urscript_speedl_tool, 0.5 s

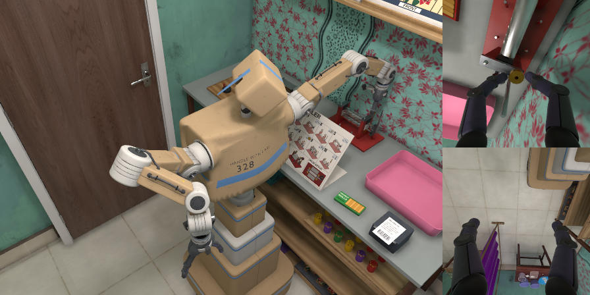R -77 1116 618, 0 100 0, 80 0 60, 126, tips 0 -74 146, 0 74 147. L 750 1181 1478, 0 100 -1, 48 1 88, 31, tips 0 24 146, 0 -23 147. Base. Camera 1345, -1 69 72, 100 2 0

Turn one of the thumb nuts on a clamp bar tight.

speedl(in_tool([0.000, 0.000, 0.000, 0.00, 0.00, 0.00]), a=5) # right
rq_move(0) # right
set_thumb([0.000, 0.000, 0.000]) # right
set_index([0.000, 0.000, 0.000]) # right
speedl(in_tool([0.001, 0.000, 0.000, -0.01, 0.00, -1.34]), a=5) # left
rq_move(192) # left
set_thumb([0.000, 0.000, 0.000]) # left
set_index([0.000, 0.000, 0.000]) # left
set_base([0.000, 0.000, 0.000])
